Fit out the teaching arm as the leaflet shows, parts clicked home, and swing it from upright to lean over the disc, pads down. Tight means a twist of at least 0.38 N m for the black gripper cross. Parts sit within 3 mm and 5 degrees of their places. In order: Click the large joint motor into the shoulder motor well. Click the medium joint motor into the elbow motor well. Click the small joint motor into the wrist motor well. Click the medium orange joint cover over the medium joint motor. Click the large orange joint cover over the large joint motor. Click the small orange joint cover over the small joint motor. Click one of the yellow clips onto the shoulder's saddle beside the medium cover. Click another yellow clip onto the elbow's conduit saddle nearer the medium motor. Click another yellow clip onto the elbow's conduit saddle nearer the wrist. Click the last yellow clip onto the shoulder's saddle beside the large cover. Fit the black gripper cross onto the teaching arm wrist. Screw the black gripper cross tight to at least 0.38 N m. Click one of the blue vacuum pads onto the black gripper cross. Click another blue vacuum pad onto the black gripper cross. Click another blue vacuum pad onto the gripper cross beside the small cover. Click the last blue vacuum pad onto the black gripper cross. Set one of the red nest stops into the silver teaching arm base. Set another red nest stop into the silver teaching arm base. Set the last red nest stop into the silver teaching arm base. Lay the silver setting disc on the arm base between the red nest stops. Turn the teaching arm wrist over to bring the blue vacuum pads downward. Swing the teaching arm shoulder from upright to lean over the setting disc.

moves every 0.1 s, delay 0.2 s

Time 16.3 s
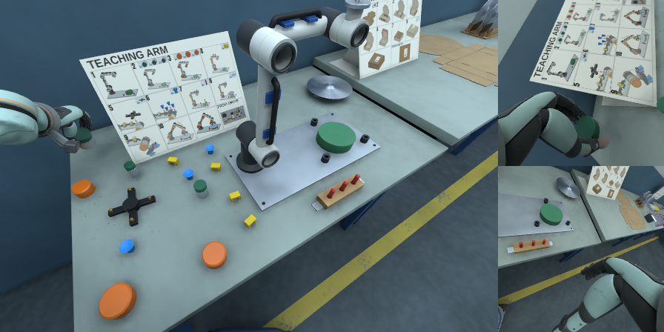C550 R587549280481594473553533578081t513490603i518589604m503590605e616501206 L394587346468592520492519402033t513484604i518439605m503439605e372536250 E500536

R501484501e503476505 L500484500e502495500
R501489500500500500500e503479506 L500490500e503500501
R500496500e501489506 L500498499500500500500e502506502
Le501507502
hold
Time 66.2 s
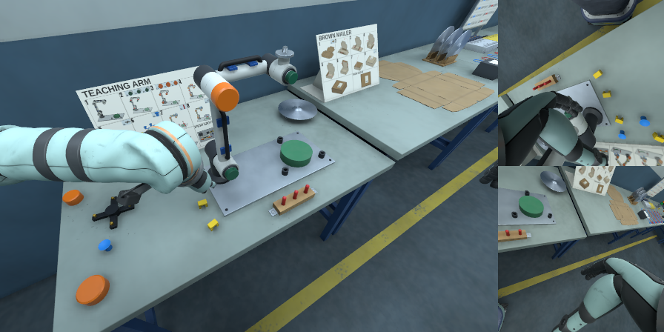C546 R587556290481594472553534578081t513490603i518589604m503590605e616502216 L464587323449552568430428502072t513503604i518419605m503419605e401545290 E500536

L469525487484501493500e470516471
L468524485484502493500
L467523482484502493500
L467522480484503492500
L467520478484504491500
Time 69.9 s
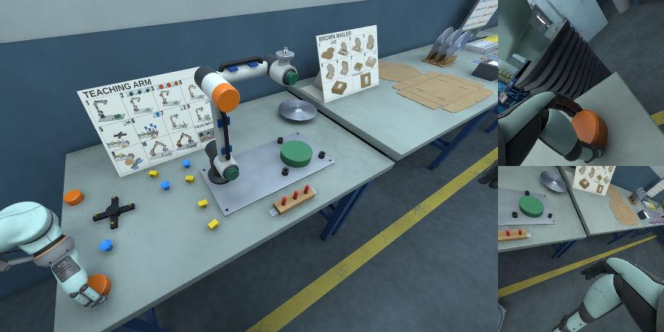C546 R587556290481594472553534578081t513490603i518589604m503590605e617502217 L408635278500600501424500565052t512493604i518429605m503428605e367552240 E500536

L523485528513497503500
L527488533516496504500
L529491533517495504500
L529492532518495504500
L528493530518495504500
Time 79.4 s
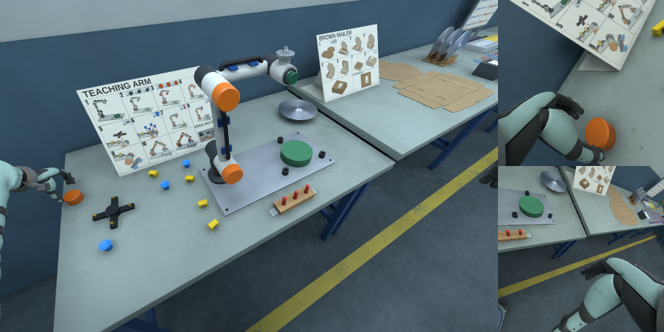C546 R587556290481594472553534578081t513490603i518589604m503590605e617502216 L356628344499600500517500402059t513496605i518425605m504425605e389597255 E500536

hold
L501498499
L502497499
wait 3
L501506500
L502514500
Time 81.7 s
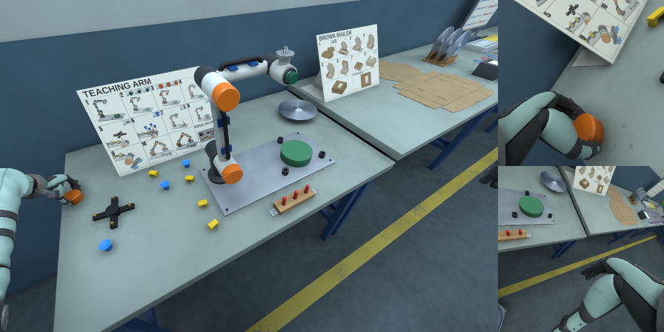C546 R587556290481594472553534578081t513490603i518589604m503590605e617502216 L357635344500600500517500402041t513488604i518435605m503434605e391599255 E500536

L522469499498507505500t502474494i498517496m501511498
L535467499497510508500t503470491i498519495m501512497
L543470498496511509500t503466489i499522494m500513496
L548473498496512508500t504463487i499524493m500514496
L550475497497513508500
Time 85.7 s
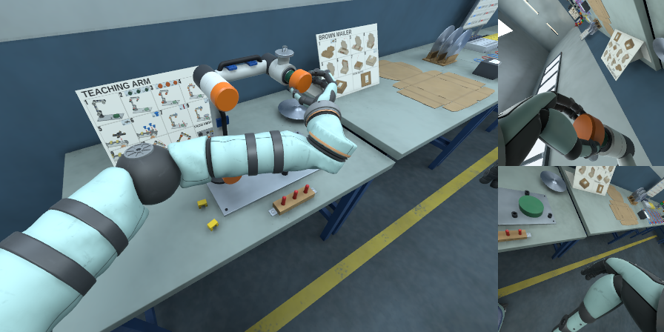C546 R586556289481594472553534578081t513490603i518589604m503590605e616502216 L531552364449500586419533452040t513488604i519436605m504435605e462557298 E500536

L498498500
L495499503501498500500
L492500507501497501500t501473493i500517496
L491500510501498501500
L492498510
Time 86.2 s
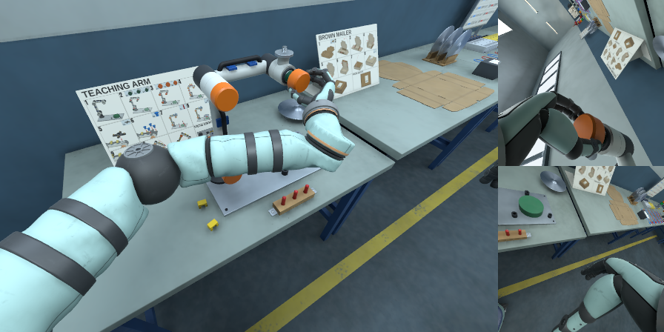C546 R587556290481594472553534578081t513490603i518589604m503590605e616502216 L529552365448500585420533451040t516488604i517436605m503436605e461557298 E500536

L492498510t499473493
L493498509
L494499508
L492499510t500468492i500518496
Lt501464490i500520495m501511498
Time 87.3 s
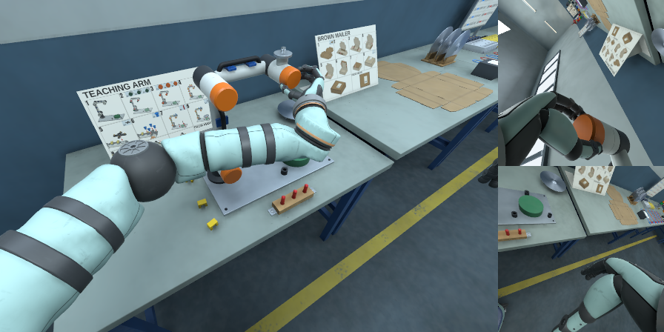C546 R586556290481594472553534578081t513490603i518589604m503590605e615502218 L526552372447499585420533451040t514490604i519438605m504437604e459556300 E500536

L496499502t500501500i500499500m500499500
L497499500500499500500t500502500i500498500m500498500
L500498495t500502500i500498500m500498500
L502497492t500504500i500494500m500495500
L503497491t499505500i500491500m500491500
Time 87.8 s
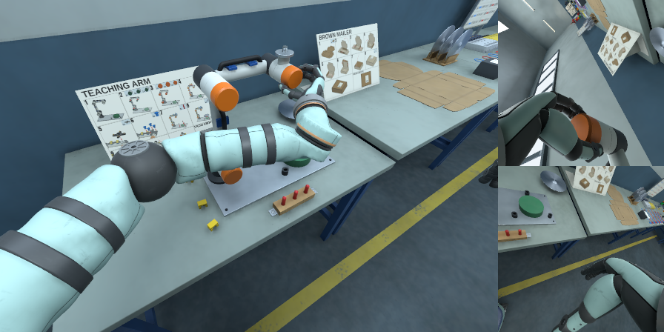C546 R586556290481594472553534578081t513490603i518589604m503590605e616502216 L526552371447499585420533450045t514492604i518435605m503434605e460556298 E500536

L505498487t499503500i500493500m500494500
L507499484t499500500e506501498
L505499489
hold
hold
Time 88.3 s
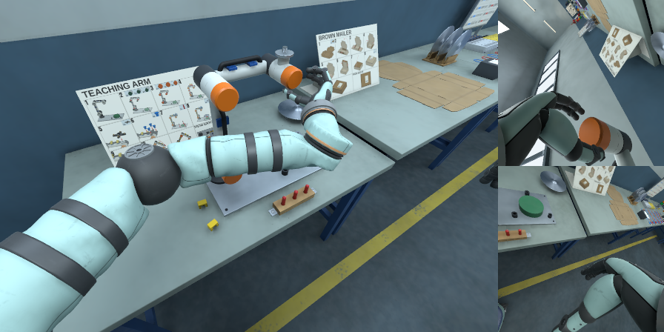C546 R587556290481594472553534578081t513490603i518589604m503590605e616502216 L529552365447499585420533450057t513496604i518427605m503427605e462557298 E500536

hold
hold
hold
L498498498i499500500
L497498498
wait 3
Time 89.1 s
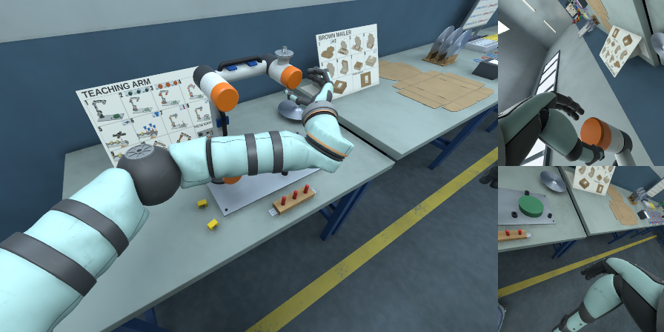C546 R587556290481594472553534578081t513490603i518589604m503590605e616502216 L529552365447499585420533450056t513495604i517426605m503427605e462558298 E500536

Li500499500
Lt499503501i499495501m500510498
Lt499509500i497490500m501527485
Lt500513499i496488499m502533469
Lt500512498i496490498m502525466
Lm501511476
Li499498499
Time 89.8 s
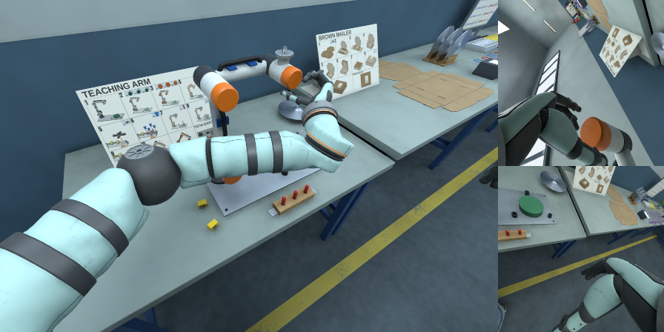C546 R587556290481594472553534578081t513490603i518589604m503590605e616502216 L529552365447499585420533450057t513506604i514414605m504458582e462558298 E500536

Lm500501495
Lm500500496
L497501493498500499500t500490501i500505501
L495507483494501498500t500484502i500509501
L487513475490503497500t500485501i500512500
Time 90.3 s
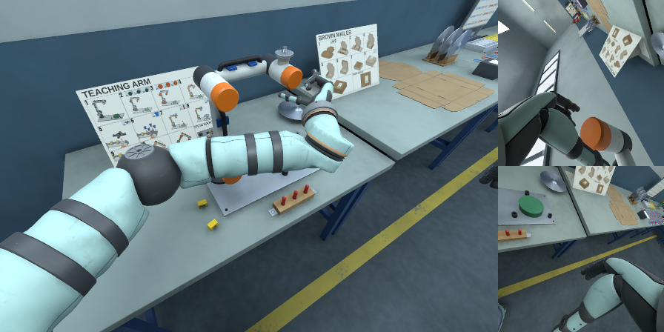C546 R587556290481594472553534578081t513490603i518589604m503590605e616502216 L529552364447499585420533450059t512510603i513413605m505464563e462558298 E500536

L477518472487503496500t500488500
L470520473485503495500t500490499e468523500
L468520475484504495500t500495500i500505499
L468519478484503495500t500496500
L468519480484503495500i500505500
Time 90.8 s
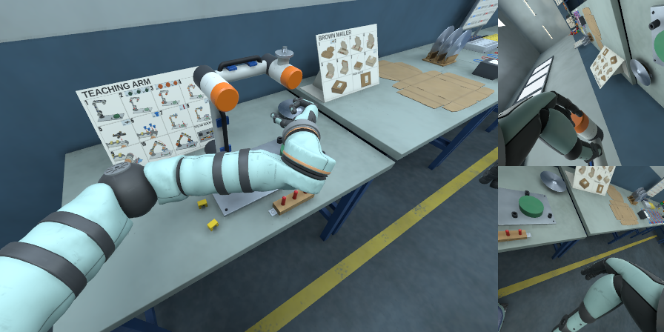C546 R587556290481594472553534578081t513490603i518589604m503590605e616502216 L519563351453523585419527448032t512490604i513427605m505464562e450568299 E500536

L469518482484503495500t500497500i500504500e469518492
L468518483483503495500t501486498i501515498m500500498e469515492
L468518485483504495500t500498500i500503500m500499500
L469517487483504495500t500503500i500498500
L469517488483503495500m500500501
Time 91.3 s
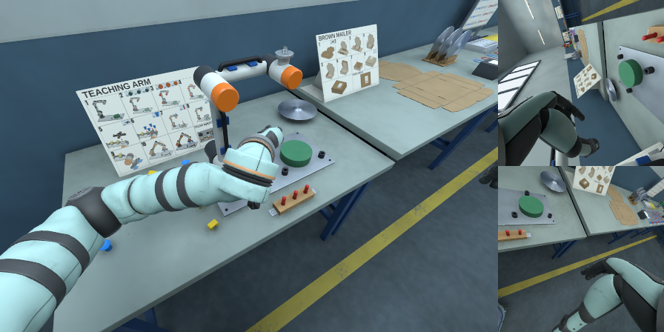C546 R587556290481594472553534578081t513490603i518589604m503590605e616502216 L502575341463552577417519448017t513481604i513440605m505464561e432579295 E500536

L469519490483503495500
L469520492483504495500
L469521494483504495500
L469522496483504495500
L470523498484504495500
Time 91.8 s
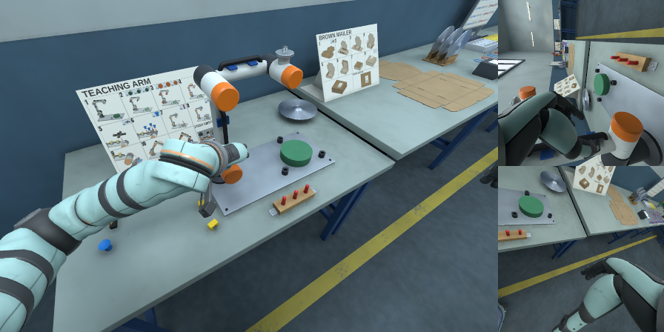C546 R587556290481594472553534578081t513490603i518589604m503590605e616502216 L486586335475577559414511450025t513487604i513435605m505463562e413584287 E500536

L471525500484504495500
L472527503483504495500
L474530505483504495500
L477534507484504495500
L481538508484504495500
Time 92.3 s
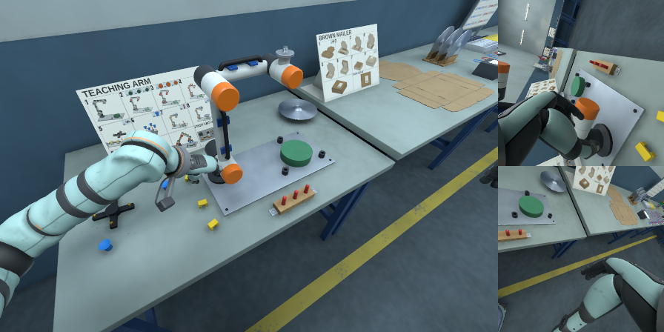C546 R587556290481594472553534578081t513490603i518589604m503590605e616502216 L471602334488594533411504455025t513487604i513435605m505464562e397585276 E500536

L485541508484504495500
L489540506486503496500
L494534504490502497500
L498523501494502498500
L499509499497501499500
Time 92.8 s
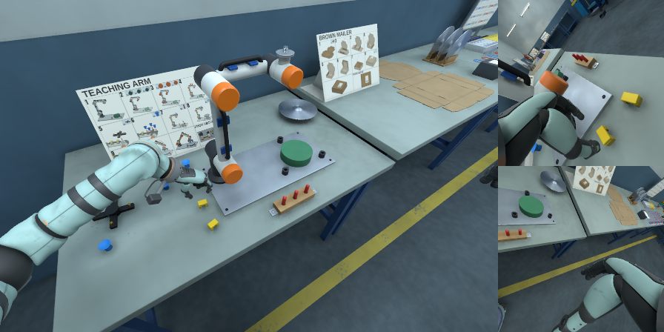C546 R587556290481594472553534578081t513490603i518589604m503590605e616502216 L463624338498600504408500461025t513487604i513435605m505464562e396589272 E500536

hold
hold
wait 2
L500499500
hold
L500498500
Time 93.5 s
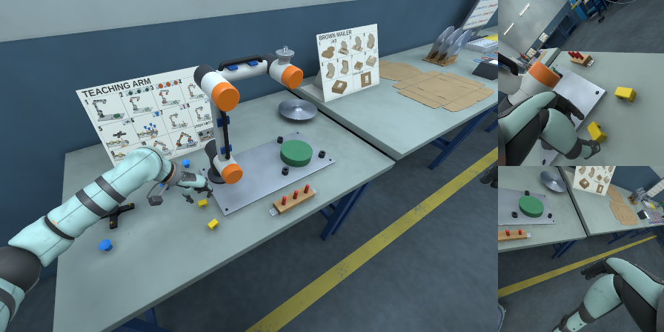C546 R587556290481594472553534578081t513490603i518589604m503590605e616502216 L462629338500600500407500462025t513487604i513435605m505464562e398591272 E500536

hold
hold
L501505499
L502512499
L501514499
L500511498t500496500i500502500
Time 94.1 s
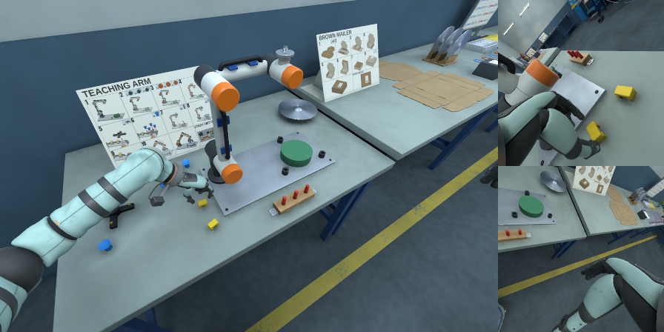C546 R587556290481594472553534578081t513490603i518589604m503590605e616502216 L463631338500600500407500462025t513487604i513435605m505464562e399592272 E500536

L500506499t500494500i500504500
L500502499501499500500
Lt500496500i500504500
Lt500496500i500504500
Li500504500
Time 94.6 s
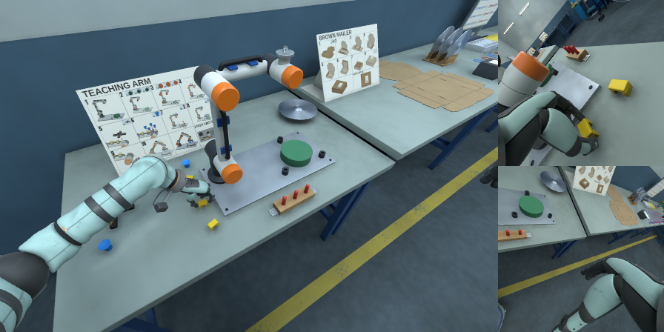C546 R587556290481594472553534578081t513490603i518589604m503590605e616502216 L463636338500600501408500462018t513482604i513438605m505464562e400595271 E500536

Lt500496500i500504500
Lt500499500i499500500
Lt501486496i501514496m500500499
Lt503472489i504527489m500500497
Lt504464482i506535482
L499496499m500500497
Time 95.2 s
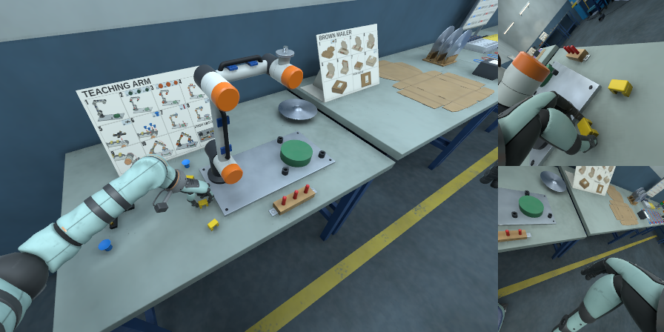C546 R587556290481594472553534578081t513490603i518589604m503590605e616502216 L463636338500600501408500461013t513478604i512442605m505464562e400595271 E500536

L500485499503500502500i504535481m500500497
L501473498507500504500t506466483e495493501
L502467496512500505500t507466483m500500497
L504467495515499507500
L506469495516499508500
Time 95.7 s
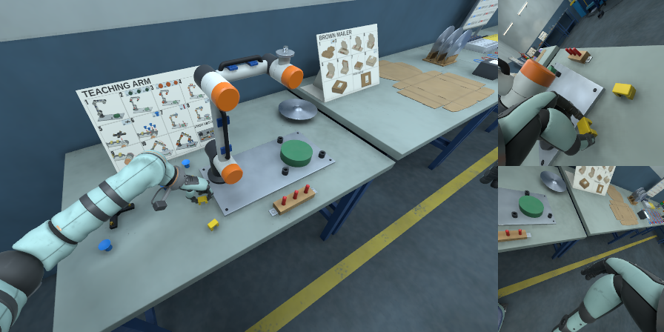C546 R587556290481594472553534578081t513490603i518589604m503590605e616502216 L463630338496600506408499461010t511476604i513442605m505464557e398593271 E500536

L508471495516499508500i506535482m500500498
L510473494516499508500
L511475494516499508500
L512476495516499508500m500499499
L513477496516499508500e513504508
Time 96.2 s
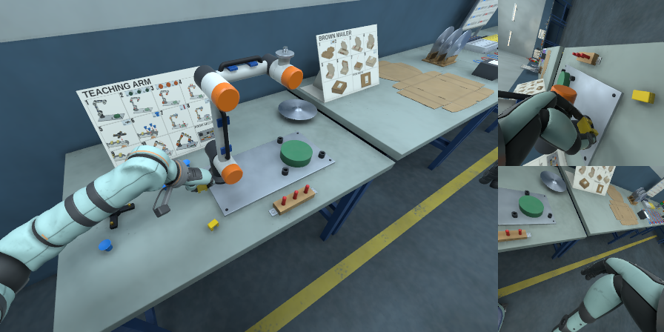C546 R587556290481594472553534578081t513490603i518589604m503590605e616502216 L467613337481592535409497459011t513476604i513443605m505463554e396589272 E500536

L514479497516499509500
L515480497516499509500
L515480498517499508500
L515480499517500508500
L515480499516500508500
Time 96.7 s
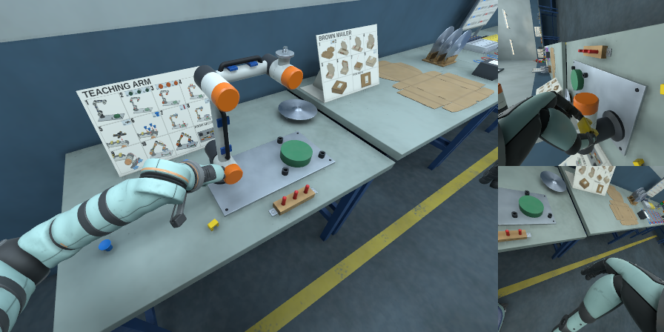C546 R587556290481594472553534578081t513490603i518589604m503590605e616502216 L474601336467572561410496456011t513476604i513443605m505463553e402591277 E500536

L515481499516499508500
L515480501517499508500
L514479502517499508500
L513478503516499509500
L513477504516499509500
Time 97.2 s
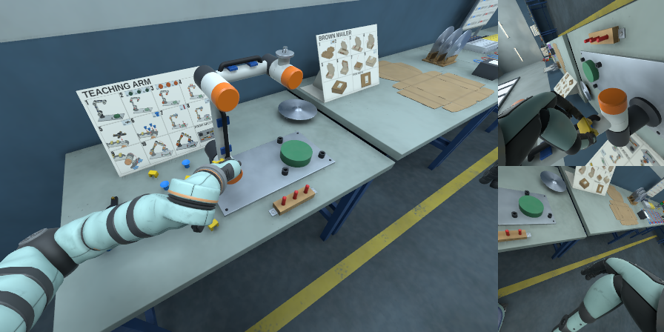C546 R587556290481594472553534578081t513490603i518589604m503590605e616502216 L482590337457544579412496453011t513476604i513443605m505463553e413592282 E500536

L512476505516499508500
L509474506516499508500
L505475509515500507500
L501479511512500506500e498480510
L499488507507500503500
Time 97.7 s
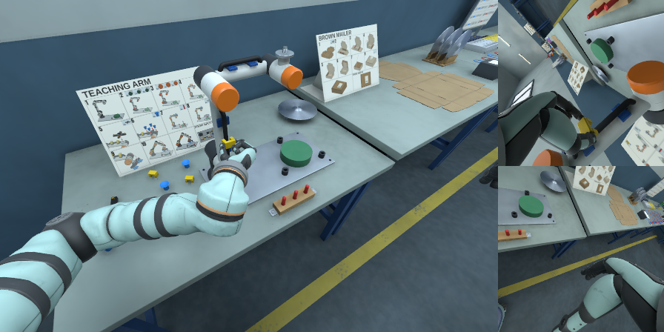C546 R587556290481594472553534578081t513490603i518589604m503590605e616502216 L489576340450510586413496450011t513476604i513443605m505463553e421588288 E500536

hold
L499498499
hold
L498498499
L495499503500499501500
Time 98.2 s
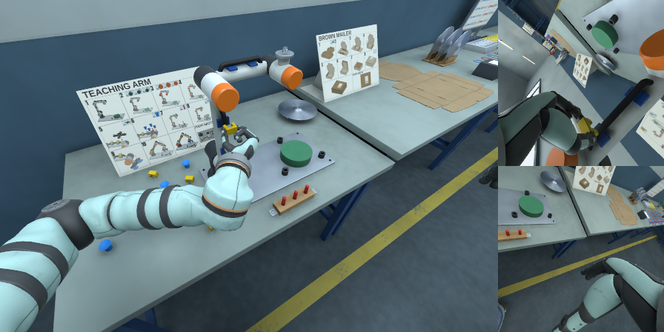C546 R587556290481594472553534578081t513490603i518589604m503590605e616502216 L489570344450497586414497450011t513476604i513443605m505463553e420583291 E500536

L492499508
L491499510501499500500
L491499510
L493499509
L494498508
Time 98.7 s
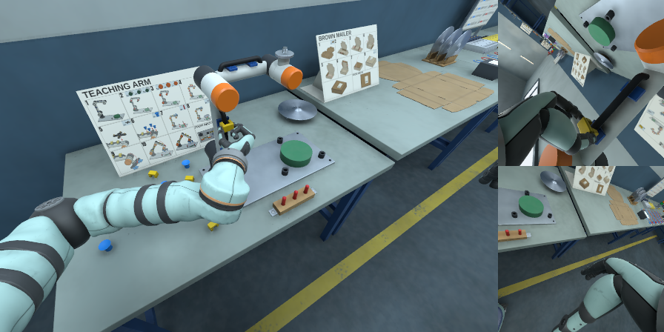C546 R587556290481594472553534578081t513490603i518589604m503590605e616502216 L487570347449496586414497449011t513476604i513443605m505463553e418581291 E500536

L493498509
L494499508
L494499507
hold
Lt503472488i504527488
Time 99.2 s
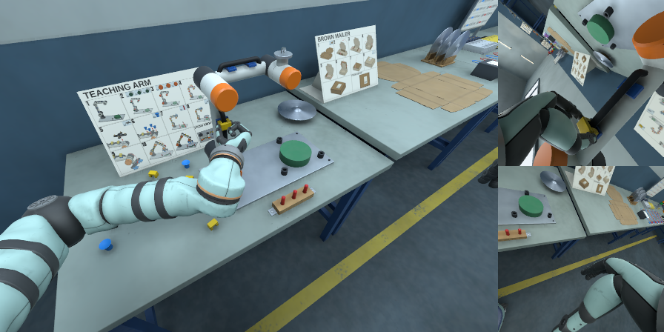C546 R587556290481594472553534578081t513490603i518589604m503590605e616502218 L485570350449496586414497449011t514477604i514443604m505463553e416580292 E500536

L495499506t501490498i501510498
L495499504t500501500i500499500
L496498502t500501500
L497498500t500501500i500499500
L500498496t500502500i500499500
L502498494t500506500i500495500m500500501
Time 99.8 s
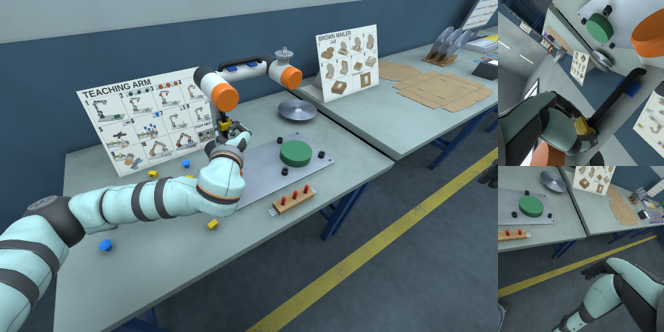C546 R587556290481594472553534578081t513490603i518589604m503590605e616502217 L485571350449496586414497448015t514479604i513441605m505463553e417580291 E500536

L503498492t500506500i500494500m500501505
L504498491499500500500m500501506
L506499486497501500500t499502500i500499500m500501506e506503501
L507501480495502500500t499503500i500500501m500500504e506506499
L502507479490504500500m500500503e501509496
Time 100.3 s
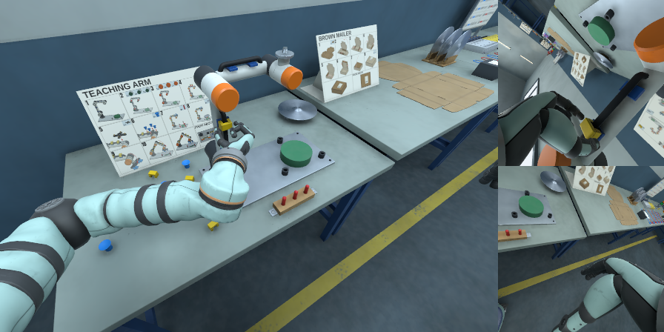C546 R587556290481594472553534578081t513490603i518589604m503590605e616502216 L487570346449497586414496449023t513485604i513435605m505464558e418582291 E500536

L496512482486506499500e492507494
L490515487484506499500e485503493
L487516492484506499500
L485515495484506499500
L485515496483507499500
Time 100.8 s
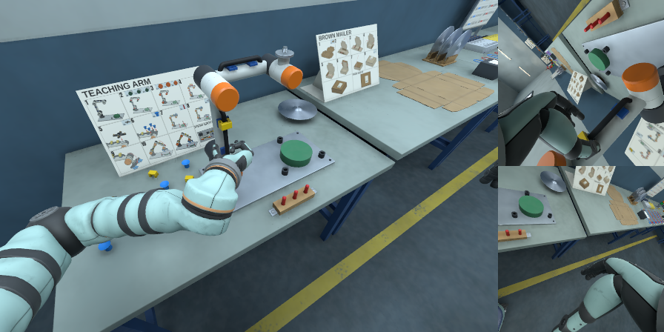C546 R587556290481594472553534578081t513490603i518589604m503590605e616502216 L487577337457518589410486459026t513487604i513435606m505464562e416585288 E500536

L485514498483507500500
L485514499484507500500
L485514500484507499500
L485513501483507499500
L485513501483507499500
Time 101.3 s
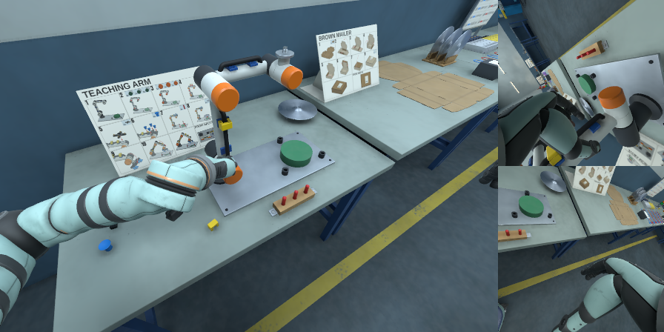C546 R587556290481594472553534578081t513490603i518589604m503590605e616502216 L479588336469546583405477478026t513487604i513435606m505464562e403581284 E500536

L485513502484508499500
L485513503484508499500
L484513503484507499500
L484513504484507499500
L484513505484508499500
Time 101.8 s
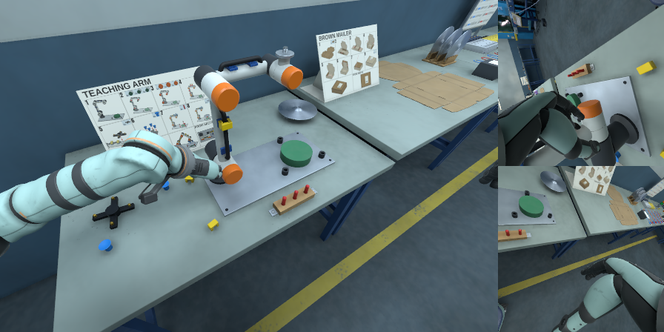C546 R587556290481594472553534578081t513490603i518589604m503590605e616502216 L471597337481571568403475500026t513487604i513435606m505464562e394574280 E500536

L485514505484508499500
L485515506484508499500
L484516507484509499500
L484516508484509499500
L486518510484508500500
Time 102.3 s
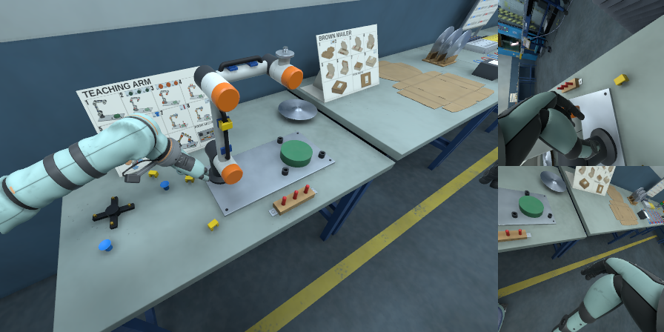C546 R587556290481594472553534578081t513490603i518589604m503590605e616502216 L463606340492589546404480522026t513487604i513435606m505464562e391570279 E500536

L489518510486508500500
L494510505492505500500
hold
hold
hold
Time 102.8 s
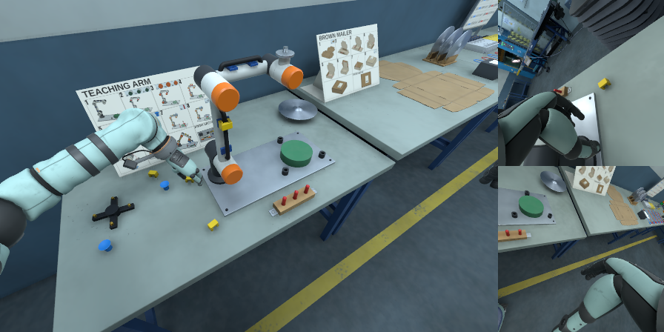C546 R587556290481594472553534578081t513490603i518589604m503590605e616502216 L458615343498597524408489538026t513487604i513435606m505464562e398571284 E500536

B500499501
B503495506
B509487516
B516477527
B522468537
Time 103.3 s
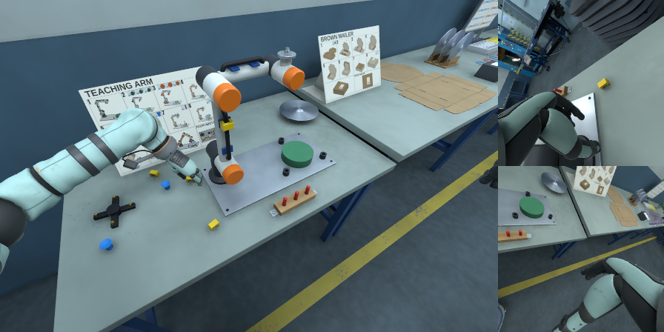C546 R587555290481594472553533578081t513490603i518589604m503590605e617502216 L458614344498597525408488537026t513487604i513435606m505464562e399572285 E500536

B527461546
B531456554
B535452559
B537449562
B537449563
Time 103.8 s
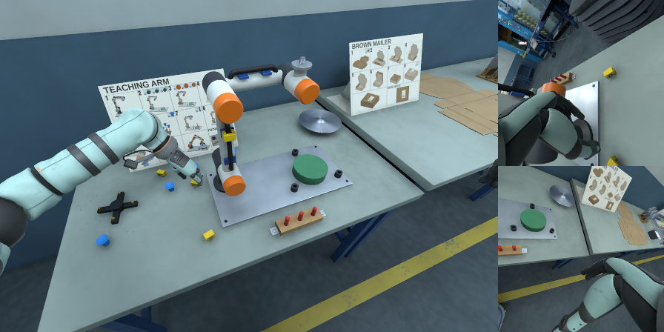C546 R587556290481594472553534578081t513490603i518589604m503590605e614502212 L458614344497597525408488537026t513487604i513435606m505464562e397571285 E500536

B536450561
B534452558
B531457553
B527463545
B521471535
